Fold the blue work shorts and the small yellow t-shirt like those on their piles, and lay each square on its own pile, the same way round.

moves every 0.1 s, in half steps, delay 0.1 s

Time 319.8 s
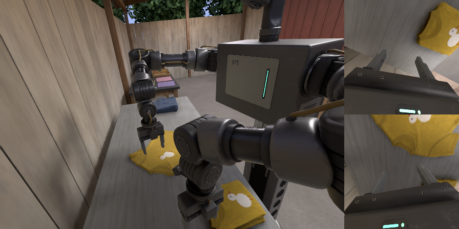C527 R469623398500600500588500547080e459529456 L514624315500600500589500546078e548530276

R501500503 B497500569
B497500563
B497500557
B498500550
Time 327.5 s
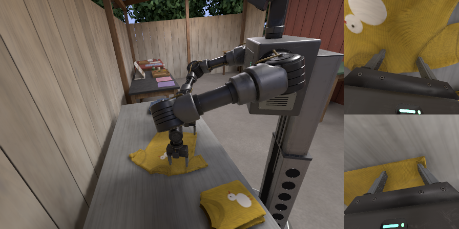C527 R516669497500600500597500475083e538563541 L496669421500600500597500474084e492564372

R500504500 L500506500
R500504500 L500506500
R500506500 L500504500500500500497
R502506501 L500506500
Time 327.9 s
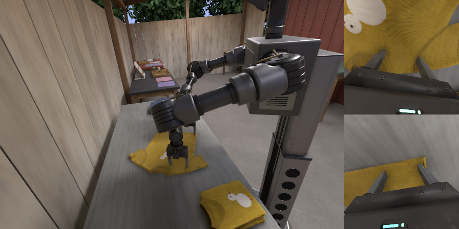C527 R516670497500600500597500475083e538564541 L496670421500600500597500474084e492565372

R500506500
R500506500500500500495 L500504500500500500497
L500504500500500500497
L500506500
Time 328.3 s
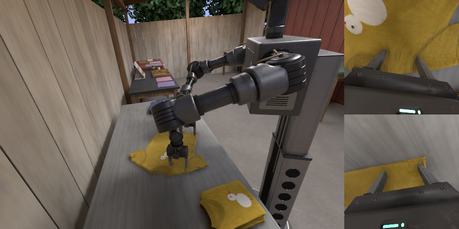C527 R516671497500600500597500475082e538564541 L496670422500600500597500474079e492565372

hold
R500504500500500500494 L500504500500500500493
hold
hold
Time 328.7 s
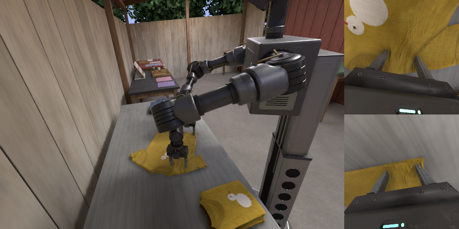C527 R516671497500600500597500475072e538564541 L496670422500600500597500474072e492565372

L501506498
R499506502500500500495 L501506498500500500496
hold
R500504500500500500495 L498506499500500500494
hold
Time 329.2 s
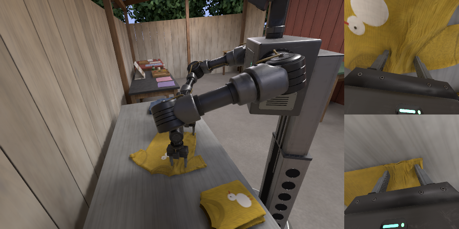C527 R516671497500600500597500475067e538564541 L496670421500600500597500474068e492565372

R499506502500500500495 L498504499500500500495
hold
R500504500500500500494 L500506500500500500495
hold
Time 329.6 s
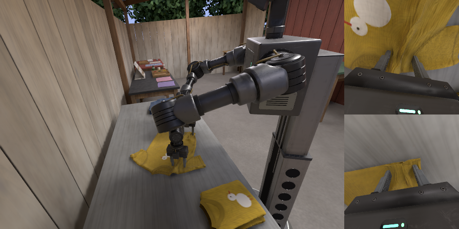C527 R516671497500600500597500475058e538564541 L496670421500600500597500474058e492565372

R499506502500500500495 L500506500498500499494
hold
R499506502500500500495 L500504500500500500495
hold
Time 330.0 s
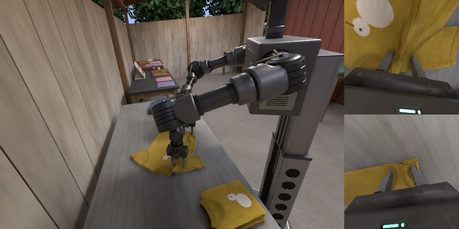C527 R516671497500600500597500475048e538564541 L496670422500600500597500474047e492565373

R500504500500500500494 L499506497500500500495
hold
R499506502500500500495 L501506498500498500494
hold
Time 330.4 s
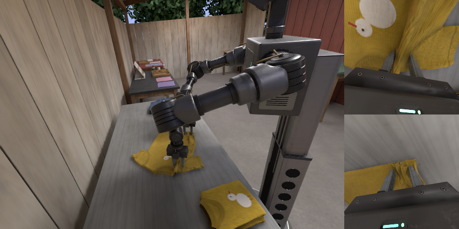C527 R516671497500600500597500475037e538564541 L496670422500600500597500474038e492565372

R500504500501502498495 L500506500500500500495
hold
R499506502500500500494 L498506499500500500495
hold
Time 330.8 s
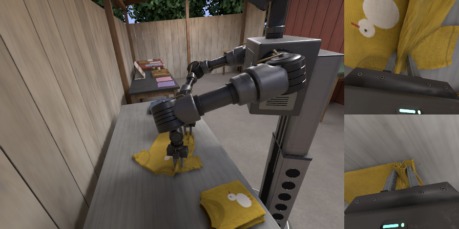C527 R516671497500600500597500474028e538564541 L496670421500600500597500474028e492565372

R500506500500500500496 L501504498500500500494
hold
R499504502500500500493 L498506499500500500495
hold
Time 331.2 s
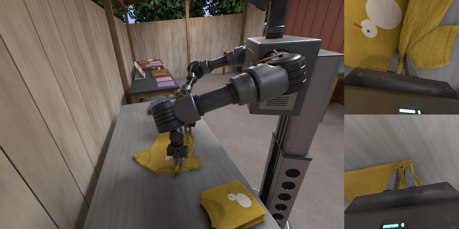C527 R516671497500600500597500474019e538564541 L496670421500600500597501474017e492565372

R499506502500500500494 L500506500498500499494
R499506502500500500494 L500506500498500499494
hold
hold
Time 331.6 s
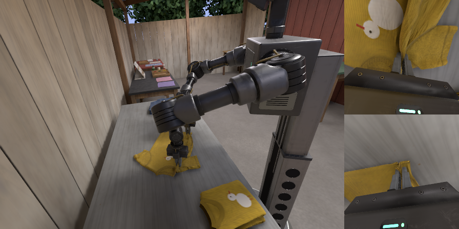C527 R516671497500600500597500475005e538564541 L496670421500600500597500474006e492565373

hold
R499504502503500499490 L500506500501500498490
hold
R499506502500500500500
hold
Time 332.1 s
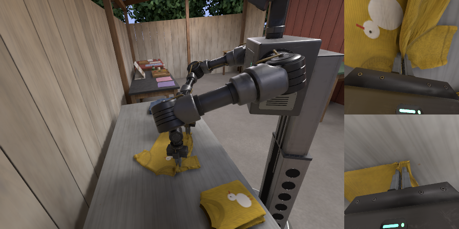C527 R516670497500600500597500475005e538564541 L496670421500600500597500474005e492565372

hold
R499502502 L498502499
R497498503 L496498499
R494492505 L494492498499500502500
